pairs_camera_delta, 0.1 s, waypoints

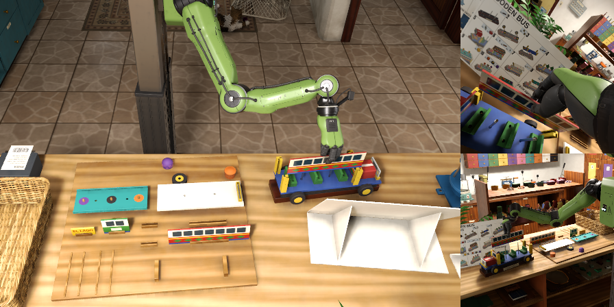R 306 11 1348, -6 71 70, 13 70 -70, 0, tips 15 39 124, 24 54 126, 6 55 125, -10 43 56. Base. Camera 1172, 4 -70 -72

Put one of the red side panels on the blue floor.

position x=+0 y=+6 z=+6 rotation rx=+0.0 ry=+0.0 rz=-0.1 grip=-1 thumb thumb_x=+2 thumb_y=+12 thumb_z=-4 index index_x=-1 index_y=-6 index_z=-2 middle middle_x=+0 middle_y=-6 middle_z=-3 ring ring_x=+0 ring_y=+0 ring_z=+0 | base forward=+1 left=+0 turn_left=+0.0
